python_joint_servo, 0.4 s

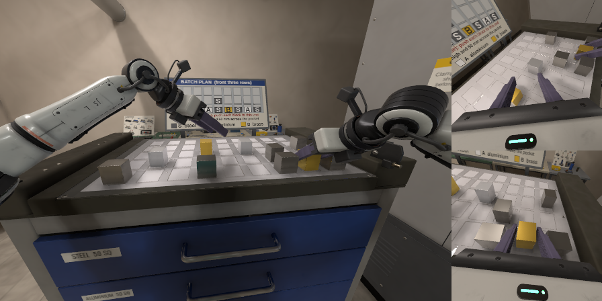R joints 91 52 -59 108 -118 82 43, 610 -231 275, 80 12 -59, 14 -99 0, 53. L joints 104 26 -68 68 -87 65 -1, 673 47 344, 58 -58 -57, -71 -71 0, 60. Torso joints 386. Base. Head 2 19. Camera 163 2 448, 95 3 -33, 3 -100 0
right.servo_j([1.585, 0.902, -1.027, 1.887, -2.066, 1.424, 0.757])
right.gripper.move(0.053)
left.servo_j([1.820, 0.462, -1.193, 1.183, -1.525, 1.140, -0.015])
left.gripper.move(0.060)
torso.move(0.386)
base.move(0.000, 0.000, 0.000)
head.move(0.028, 0.331)

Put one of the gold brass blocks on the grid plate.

right.servo_j([1.586, 0.901, -1.026, 1.884, -2.064, 1.424, 0.752])
right.gripper.move(0.032)
head.move(0.026, 0.332)
